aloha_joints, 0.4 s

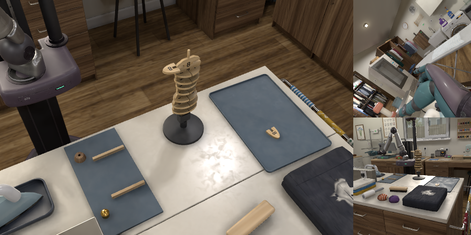R joints 57 18 -6 131 -32 -65 105, 408 -356 1181, 100 6 -1, 6 -100 5, 72, tips 15 -12 123, 15 106 124, 6 44 74, -10 40 66, -21 39 60. Torso joints 714. Base. Camera 1212 -39 1950, -57 33 -75, 49 87 1
[0.987, 0.312, -0.106, 2.290, -0.556, -1.142, 1.826, 0.75, 0.015, -0.012, 0.123, 0.015, 0.106, 0.124, 0.006, 0.044, 0.074, -0.010, 0.040, 0.066, -0.021, 0.039, 0.060, 0.714, 0.000, 0.000, 0.000]

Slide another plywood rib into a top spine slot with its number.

[0.987, 0.311, -0.106, 2.290, -0.555, -1.141, 1.826, 0.75, 0.015, -0.012, 0.123, 0.015, 0.106, 0.124, 0.007, 0.044, 0.073, -0.010, 0.041, 0.066, -0.021, 0.039, 0.060, 0.714, 0.000, 0.076, -0.001]
